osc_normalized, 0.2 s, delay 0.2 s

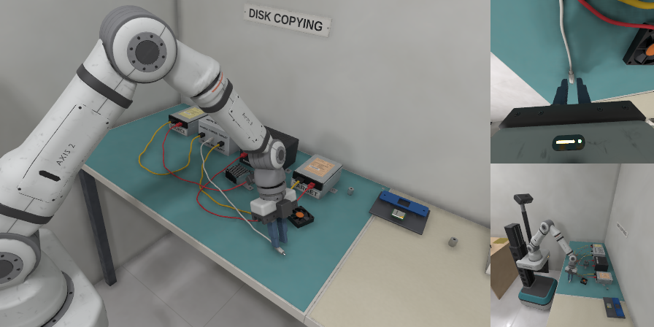R 558 -222 34, -4 -34 -94, 99 -12 0, 17. Base. Camera 44 -546 637, 63 56 -54, 70 -72 7

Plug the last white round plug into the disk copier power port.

[0.003, 0.000, -0.028, 0.000, 0.000, 0.000, 1.00, 0.000, 0.000, 0.000]
